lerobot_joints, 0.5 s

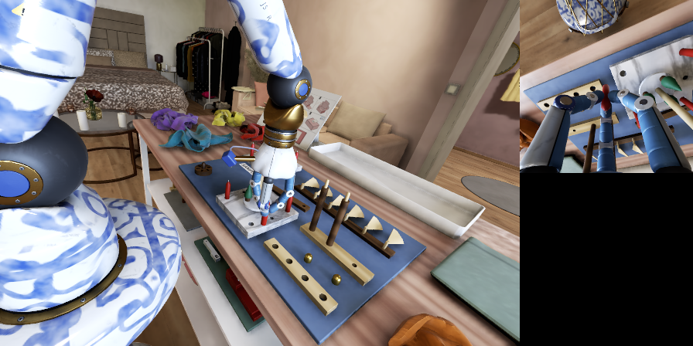R joints 5 13 3 127 -2 39 -41, 405 -13 109, 0 0 -100, 76 65 0, 7, tips 0 -12 145, 9 6 145, -10 5 146. Torso joints 526. Base. Camera 129 -324 408, 54 70 -47, 82 -55 14
{"j1.pos": 5.2, "j2.pos": 12.9, "j3.pos": 3.4, "j4.pos": 127.5, "j5.pos": -1.5, "j6.pos": 39.5, "j7.pos": -41.1, "grip.pos": 5, "thumb_x.pos": 0.0, "thumb_y.pos": -12.4, "thumb_z.pos": 145.3, "index_x.pos": 9.5, "index_y.pos": 5.8, "index_z.pos": 145.5, "middle_x.pos": -9.6, "middle_y.pos": 5.1, "middle_z.pos": 145.6, "t1.pos": 525.9, "forward.pos": 0.0, "left.pos": 0.0, "turn_left.pos": 0.0}

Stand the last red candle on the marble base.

{"j1.pos": 0.3, "j2.pos": 15.5, "j3.pos": 5.3, "j4.pos": 129.0, "j5.pos": -2.0, "j6.pos": 35.6, "j7.pos": -34.0, "grip.pos": 0, "thumb_x.pos": 0.0, "thumb_y.pos": 0.7, "thumb_z.pos": 138.0, "index_x.pos": -7.3, "index_y.pos": -3.4, "index_z.pos": 134.6, "middle_x.pos": 7.8, "middle_y.pos": -4.4, "middle_z.pos": 134.3, "t1.pos": 525.9, "forward.pos": 0.0, "left.pos": 0.0, "turn_left.pos": 0.0}
